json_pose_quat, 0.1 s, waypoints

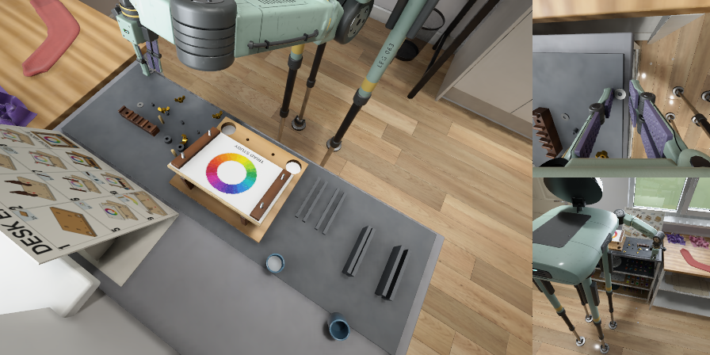R 501 -435 803, 21 1 -98, -98 -3 -21, 24. Base. Camera 804 170 1375, -34 -18 -92, -57 82 5
{"arm": {"position": [0.501, -0.435, 0.803], "rotation": [0.074, -0.715, 0.691, -0.072], "gripper": 0.024}, "base": [0.000, 0.000, 0.000]}

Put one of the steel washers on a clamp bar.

{"arm": {"position": [0.504, -0.436, 0.798], "rotation": [0.073, -0.713, 0.694, -0.069], "gripper": 0.014}, "base": [0.001, 0.000, 0.000]}
